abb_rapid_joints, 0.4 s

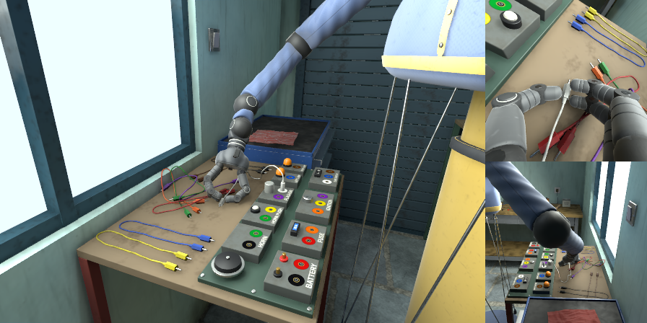R joints 29 63 -73 108 -23 -4 111, 578 -222 13, 28 64 -72, 96 -14 25, 12, tips 0 -18 159, 15 15 160, -15 17 160. Torso joints 926. Base. Camera 600 581 453, -10 -93 -36, -99 10 1
MoveAbsJ [28.7,62.5,-72.6,107.6,-22.7,-4.1,110.7], vmax, fine, tool0;
g_MoveTo 12.0;
Set_thumb [0.0,-18.4,158.6];
Set_index [15.2,15.4,160.0];
Set_middle [-15.2,16.8,160.3];
Set_torso [925.9];
Set_base [0.0,0.0,0.0];

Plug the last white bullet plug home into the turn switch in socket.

MoveAbsJ [28.7,62.4,-72.7,107.4,-22.6,-4.0,110.7], vmax, fine, tool0;
g_MoveTo 0.0;
Set_thumb [0.0,-12.1,158.7];
Set_index [15.2,7.7,160.1];
Set_middle [-15.2,9.1,160.5];
